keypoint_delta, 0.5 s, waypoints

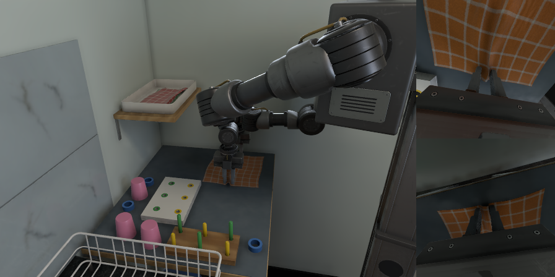R 113 677 1215, 1 100 5, 97 0 -23, 20. L 60 677 1003, 0 100 0, 97 0 -23, 20. Base. Camera 1531, -1 44 90, 100 3 0

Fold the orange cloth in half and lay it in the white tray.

R501504500506500499496500501 L500503500496499501508500498 B501500500
